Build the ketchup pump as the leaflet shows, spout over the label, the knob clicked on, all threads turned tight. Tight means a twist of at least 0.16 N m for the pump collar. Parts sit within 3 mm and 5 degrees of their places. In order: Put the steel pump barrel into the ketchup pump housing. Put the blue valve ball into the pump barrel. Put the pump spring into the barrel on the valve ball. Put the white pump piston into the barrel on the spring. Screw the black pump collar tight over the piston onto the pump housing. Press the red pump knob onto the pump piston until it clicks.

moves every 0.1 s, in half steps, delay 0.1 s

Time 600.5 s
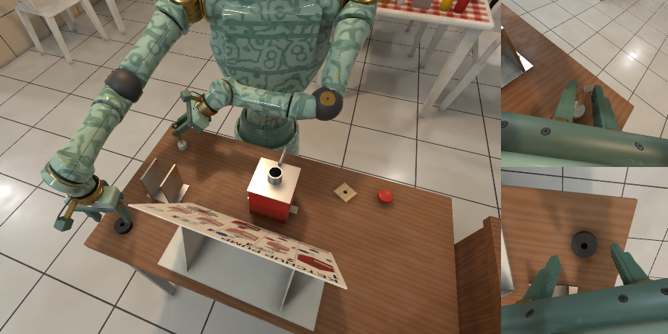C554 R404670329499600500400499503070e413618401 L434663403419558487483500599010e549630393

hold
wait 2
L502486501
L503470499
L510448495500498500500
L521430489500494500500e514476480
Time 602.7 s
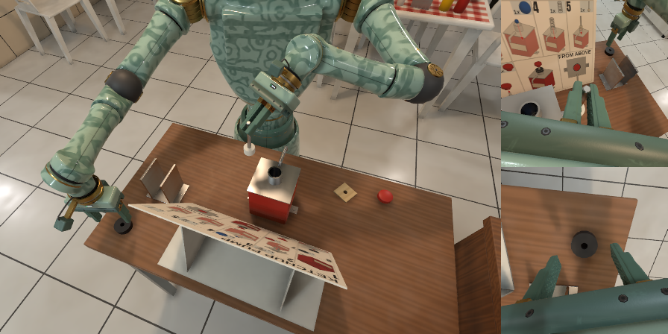C554 R404670329499600500400499503070e413618401 L496619358437557448436500577009e599606383

L581486445500482500500
L561492459500486500500
L540496473500490500500
L520498486
hold
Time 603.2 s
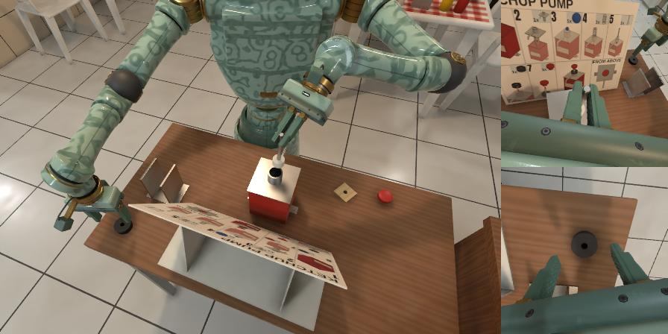C554 R404670329499600500400499503070e412618401 L513617346444557440427499568009e613603388

hold
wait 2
L491506495507500494500
L482512485513500488500
L477514481514500486500
L480512484514500486500
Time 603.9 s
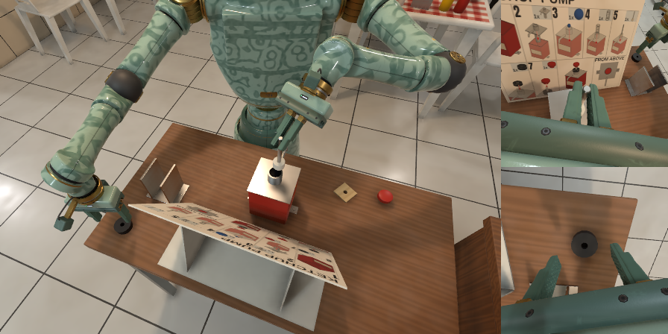C554 R404670329499600500400499503070e412618401 L511618344447563443427499568009e610601386

L490514492
L497514497
L498510499
L498504499497500503500
L503502503493500508500
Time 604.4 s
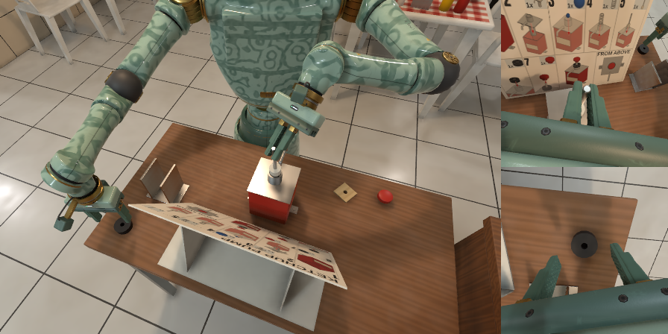C554 R404670329499600500400499503070e412618401 L508622342451569447427500568009e605600384

L508504507489500511500
L511510511487500512500
L511516511487500512500
L505528508491500507500
L502542505
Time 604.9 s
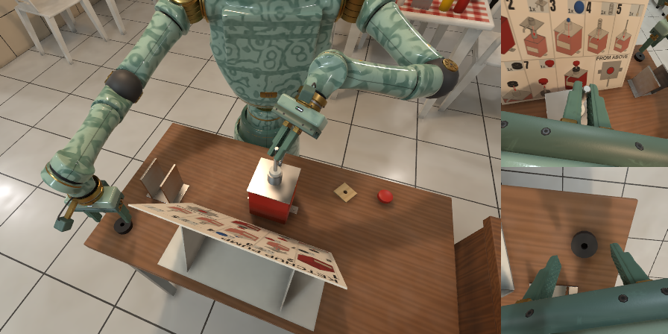C554 R404670329499600500400499503070e412618401 L510624343445559441427500568009e610607388

L502550501
L500550500
L500538500
L501524503
L501510503
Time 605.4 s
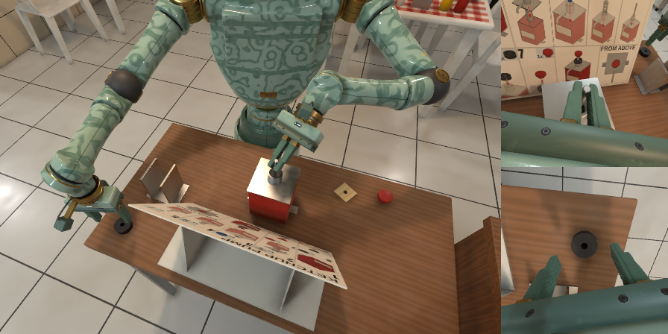C554 R404670329499600500400499503070e412618401 L510636344444557440427500568009e611615391

hold
L500498500
hold
L500498500500500500519
hold
hold
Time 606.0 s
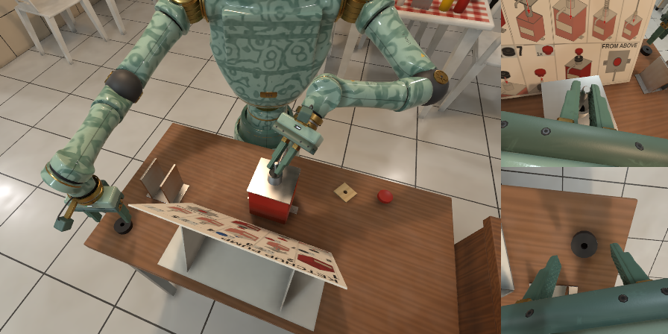C554 R404670329499600500400499503070e412618401 L510638344444558440427500568027e611616391

hold
R499500502 L501498503
R501510503 L505492508
R502524505 L514484514500498500500
R502538507 L529474524
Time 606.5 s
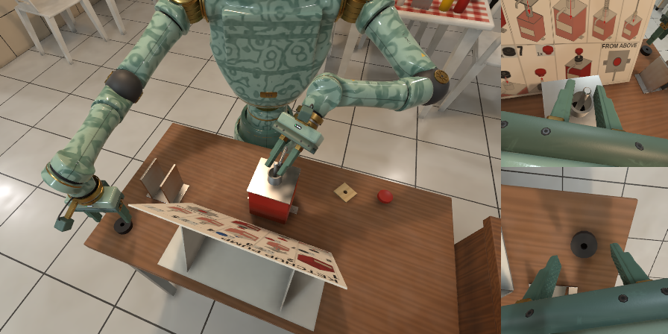C554 R404671329499600500400499503070e412618401 L511637344444558440427500568028e612616392

R502546507 L549472527500494500509
R502546505 L576488520503484499500
R501536503 L595508508503476499513
R501526503 L603524501503474499500
R499516502498500499471 L603534501503474499504
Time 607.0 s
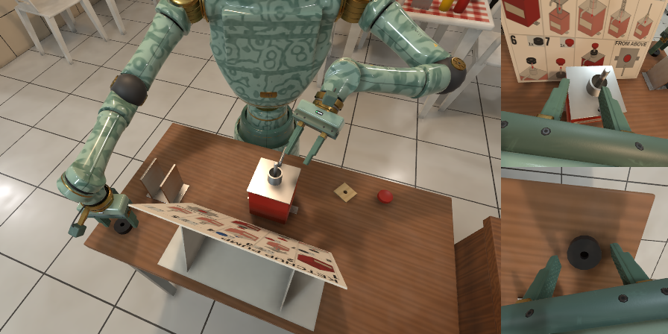C554 R404682330499600500400499503070e414622402 L527634349451558435420499560042e624612399

R500508500 L602544502503472497500
R500500500500500500500 L598546501503472497505
L596548500503472499500
L595550502503472499504
R499498502500500500493 L593552503503472497500
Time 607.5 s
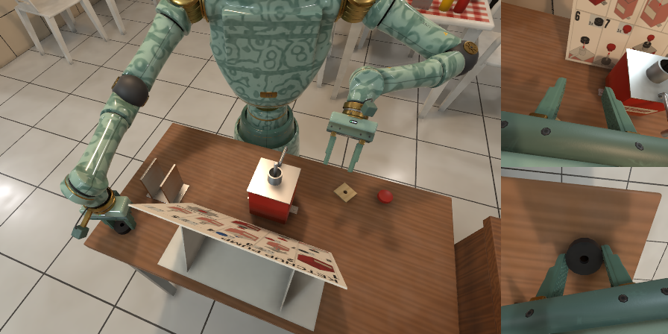C554 R404684331500600500400500503047e415623402 L554645349469561427407499538051e639611416

L593552503503472497504
R500500500500500500504 L595552502503472499500
L594548501503474499503
L588546504503474499500
L580542503503476499500
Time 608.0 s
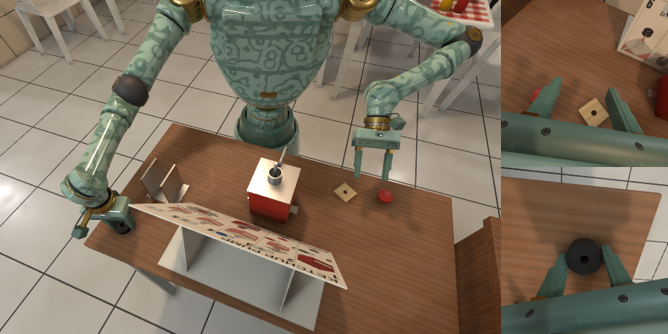C554 R404684331500600500400500503047e415623402 L580660349489563423401499513062e646608429

L559532503503484499500
L540520502501488498500
L518510503
hold
L500498500
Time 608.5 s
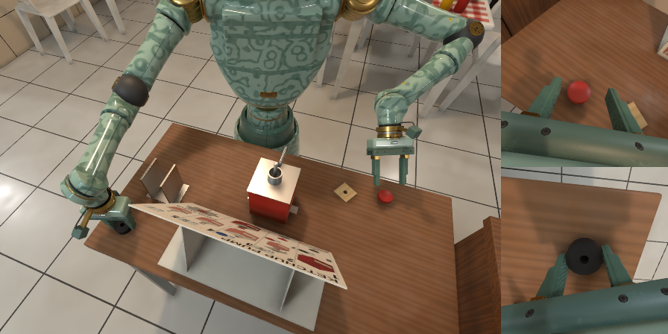C554 R404684330500600500400500503047e415623402 L594667350501564423400500499062e648607433

L500498500
R499496502
R499486502
R499472502
R500448504500496500500
R503426510500492500500
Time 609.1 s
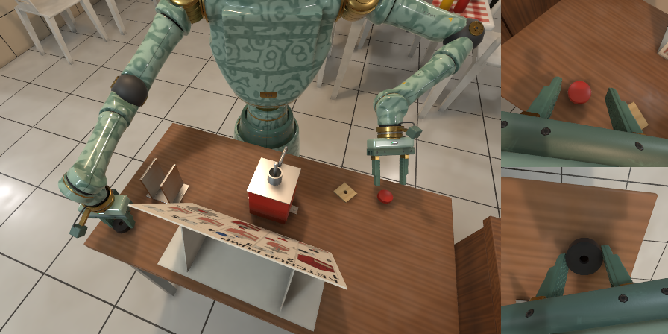C554 R404682331500600500400500503047e414622403 L594667350501564423400500499062e648607433

R507412520500482500500
R511408528500472500500
R523414530500466500500
R536426529503466499500
R553438524503464499500
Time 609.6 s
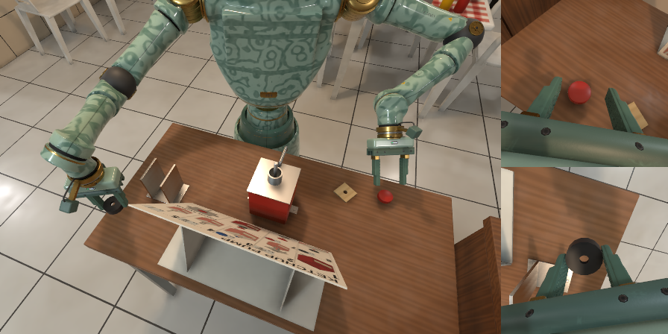C554 R407659335499600498401499483047e406619407 L594667350501564423400500499062e648607433

R568450519503462499500
R580460515502462501500
R589468513500464500500e506478485
R596472511501464498500e510476480
R599476510501464498500e521482474
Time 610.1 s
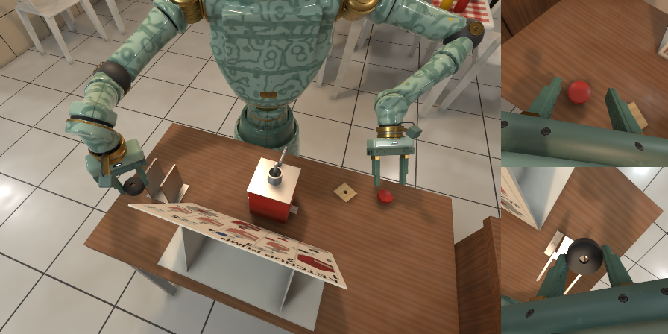C554 R426647340499600499413499451047e404614406 L594667350501564423400500499062e648607433

R602478509501462498500e528484470
R602478509500462500500e529476468
R599478510500464500500e534476466
R599478510501464498500
R598476507501464498500
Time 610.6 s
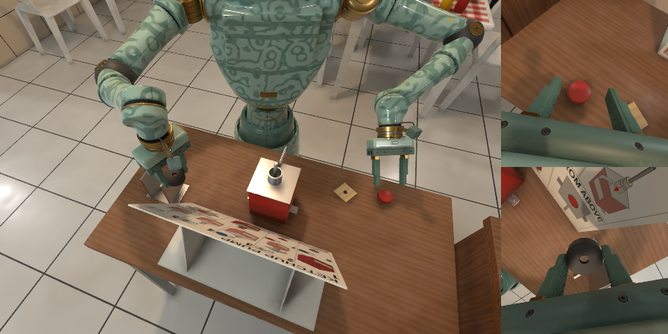C554 R453641342500600499435499424047e412608398 L594667350501564423400500499062e648607433

R598476507500464500500e551476466
R597476509498464499500e555474468
R599478510499462497500
R599478510501462498500
R595478508500466500500
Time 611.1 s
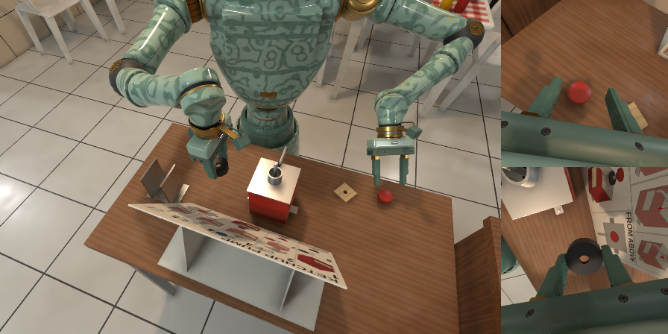C554 R480634344501600499465500406047e427603389 L594667350501564423400500499062e648607433

R590478506498468499500
R583480508498470499500
R562484506498476499500
R541490505498484499500
R518496503
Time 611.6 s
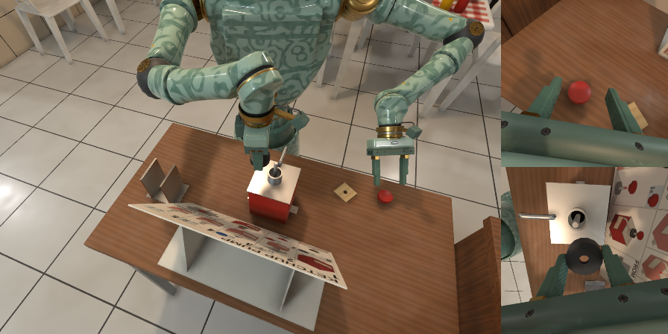C554 R502629345501600500494500400047e445599384 L594667350501564423400500499062e648607433

hold
hold
R509504499501496498500
R520510499501492498500
R528520500501486498500
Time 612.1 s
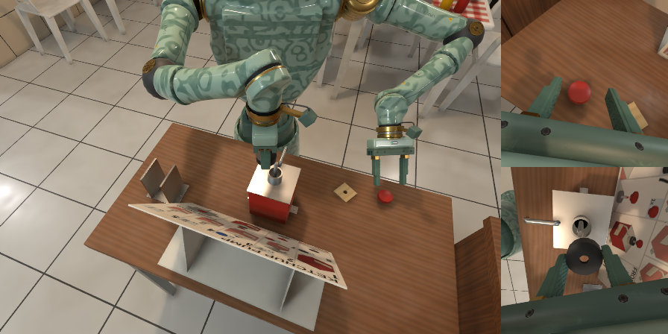C554 R506629346502600499498499400047e448599383 L594667350501564423400500499062e648607433

R528526500501482498500
R517530500500482500500
R504532500498482499500
R498532499498482499500e509540510
R498530499500482500500
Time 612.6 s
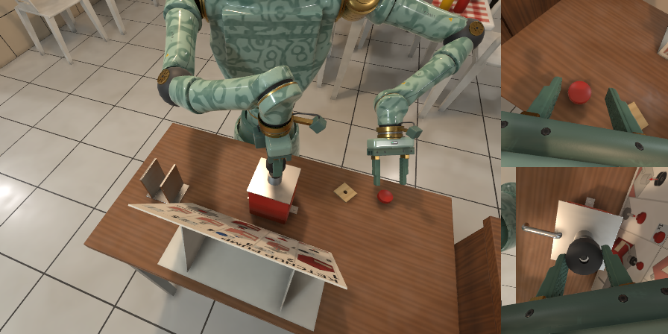C554 R511637345503600501514500401047e454607385 L594667350501564423400500499062e648607433

R499528502500488500500
R499524502500494500500
R498516499
R500510500
R500508500497500501500
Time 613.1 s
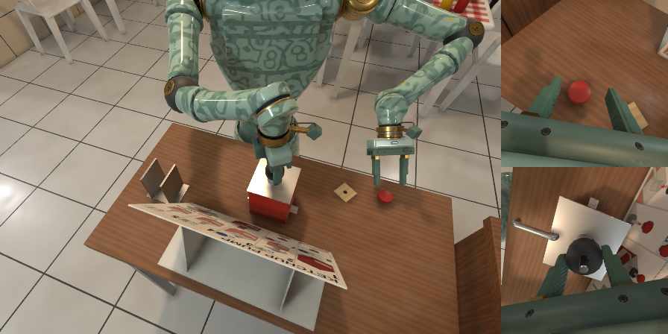C554 R511643345503600501524500403047e456614387 L594667350501564423400500499062e648607433

hold
hold
R499506502502542501500
R499508502504586500500
R498504499504602500500
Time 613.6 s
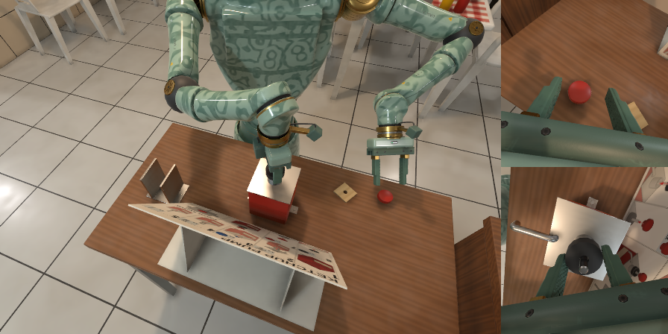C554 R511644345503600501512500401047e455613386 L594667350501564423400500499062e648607433

R498502499506602500500
R498502499506604500500e489480494
R498502499504606500500
R498502499504604500500
R497502497504604500500
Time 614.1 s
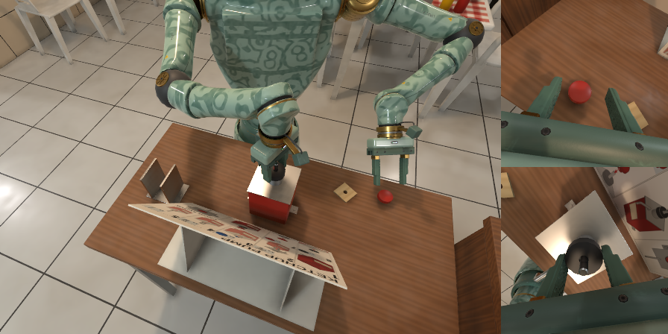C554 R511645346503600500425502433047e451607385 L594667350501564423400500499062e648607433

R497502497506606500500
R497502497504606500500
R495502496504604500500
R494502498504604500500
R494502498504606500500
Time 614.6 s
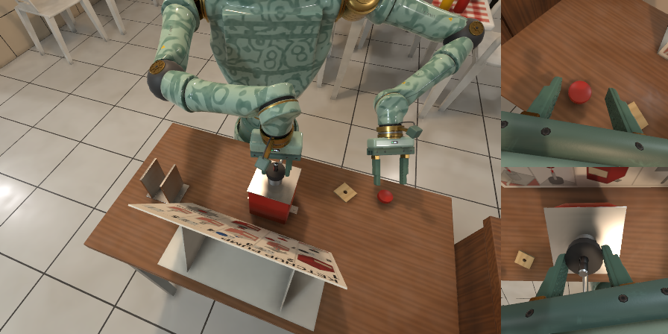C554 R512645346502600500403502524047e449600383 L594667350501564423400500499062e648607433

R494502498504606500500
R494502498506604500500
R494502500506604502500
R494502500506606502500
R493502502508604501500
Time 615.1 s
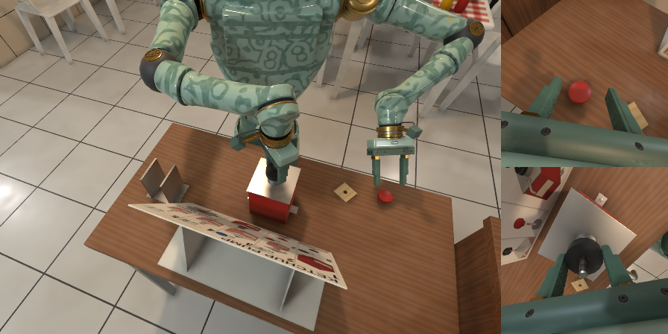C554 R512645345503600500466501594047e448593383 L594667350501564423400500499062e648607433

R494502504508604501500
R494502504508604501500
R496502505508604501500
R495502507506604500500
R495502507506604500500
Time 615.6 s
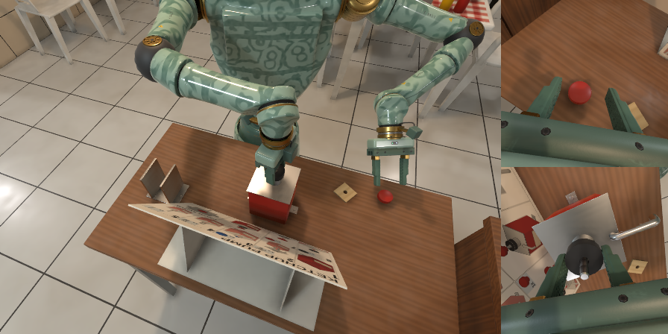C554 R511645345503600500559498581047e448585383 L594668350501564423400500499062e648607433

R495502507506604500500
R497502507507604498500
R497502507507604498500
R498502506507604498500
R498504506507606498500
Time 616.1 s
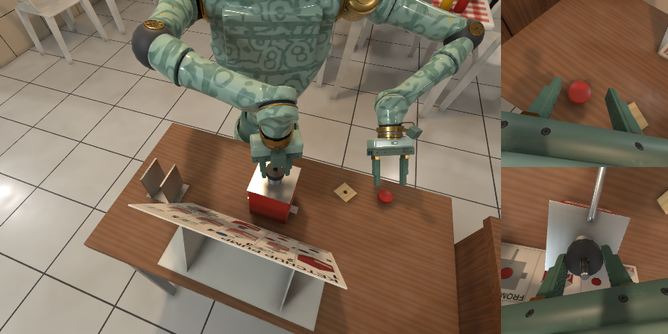C554 R511645345502600500600498498047e449578383 L594667350501564423400500499062e648607433

R500504506506604500500
R500504506506596500500
R500504506504560500500
R500504506502524501500
hold
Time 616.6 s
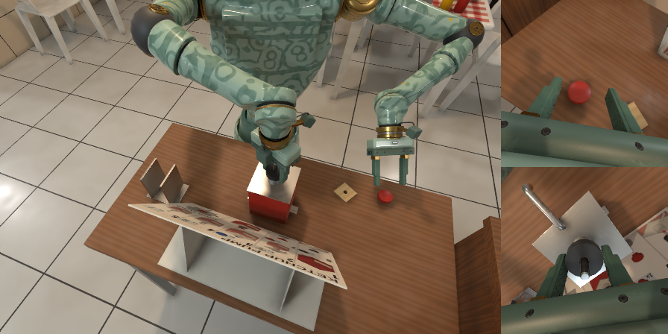C554 R511645345503600500565498424047e451571384 L594667350501564423400500499062e648607433

hold
R500504506502500501510
hold
hold
hold
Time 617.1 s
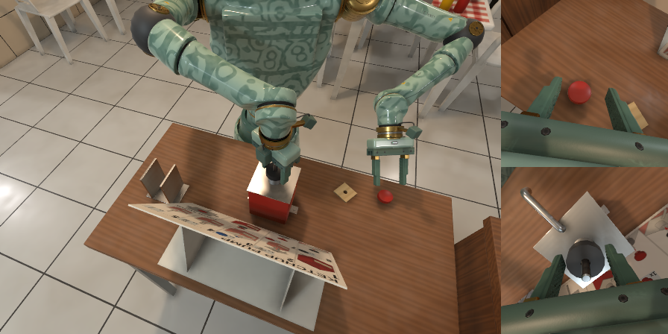C554 R511645345503600500563498423057e451571384 L594667350501564423400500499062e648607433

R500498500500494500500
R500498500498456499500
R500498500498418499500
R498498499496402500500
R498498499496398500500
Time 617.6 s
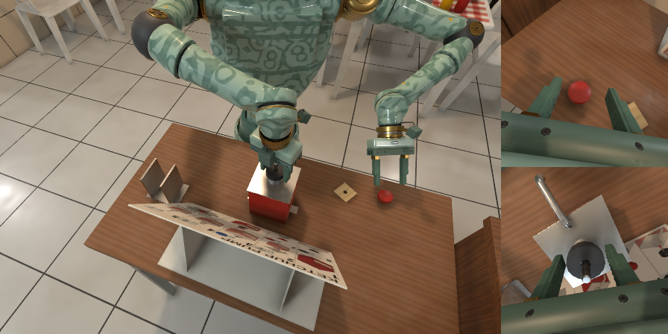C554 R511645345503600501585498447057e450574384 L594667350501564423400500499062e648607433

R499498502496396499500
R500498500496396499500
R500498500494396500500
R500498500494396500500
R499498502496396500500
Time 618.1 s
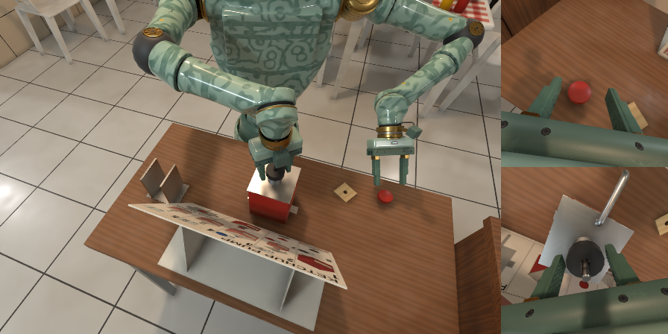C554 R511645345503600501591497541057e448583383 L594667350501564423400500499062e648607433

R498498499496398500500
R500498500496398500500
R500498500496398500500
R500500500496398500500
R499500502496398500500
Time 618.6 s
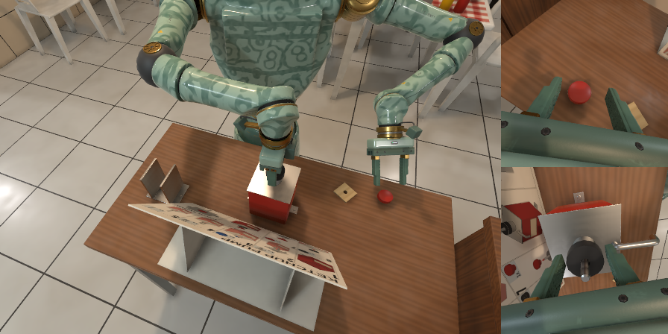C554 R511645345502600501517499599057e448590383 L594667350501564423400500499062e648607433

R499498502496398500500
R500498500496396499500
R500498500496396499500
R498498499494396500500
R498498499494398500500
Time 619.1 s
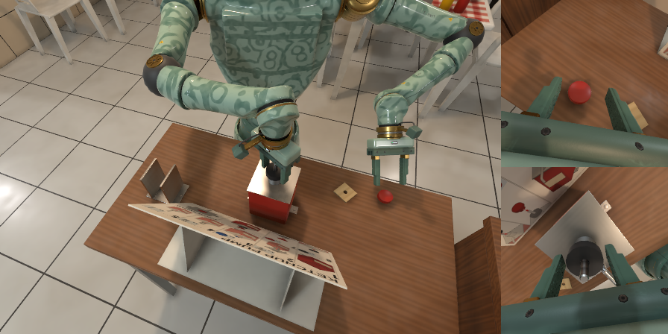C554 R511645345502600502428501569057e449598383 L594667350501564423400500499062e648607433

R499500502494398500500
R500500500494398500500
R500498500496396500500
R500498500496398500500
R499498502496404500500
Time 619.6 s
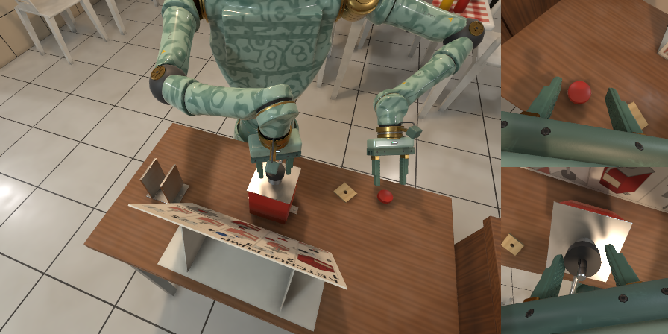C554 R511645345503600501402503478057e450604384 L594667350501564423400500499062e648607433

R497500501496440500500
R500500500497480501500
hold
R499498502500500500485
hold
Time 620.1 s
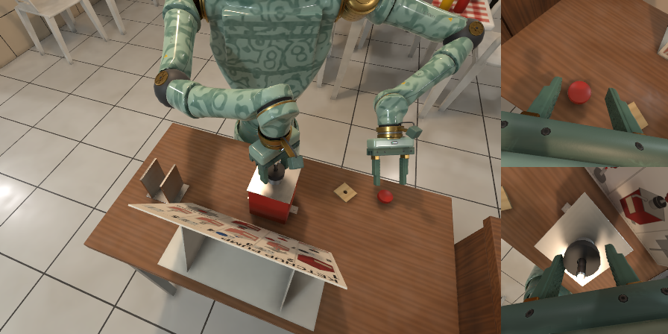C554 R511645345502600500423502437057e451607385 L594667350501564423400500499062e648607433

hold
hold
R496500499500508500500
R498500499502546501493
R498500499504586500500
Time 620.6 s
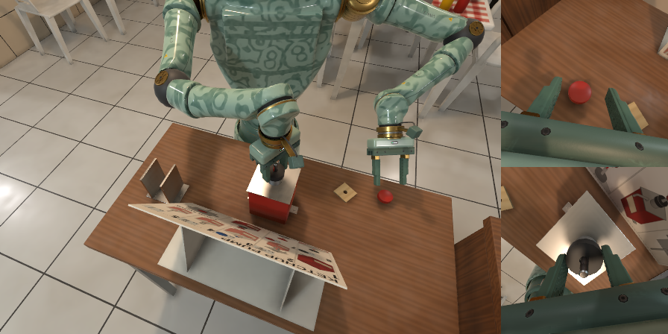C554 R511645346503600500422502438047e451607385 L594667350501564423400500499062e648607433

R498500499504604500500
R498500499507608498500
R498500499505610498500
R498500499505608498500
R497500501504608500500
